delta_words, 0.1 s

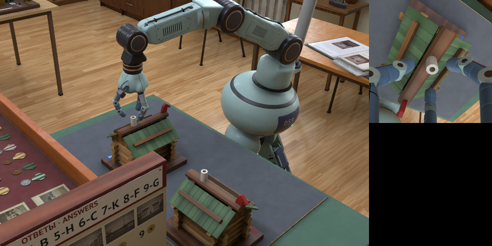R -148 729 1243, -2 100 3, -67 -3 74, 51, tips 0 -33 146, 29 16 147, -29 17 146. Base. Camera 965, 1 53 85, 100 -2 0

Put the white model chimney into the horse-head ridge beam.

R right 21 up 28 near 10 open 1t500500500i501501500m500500500
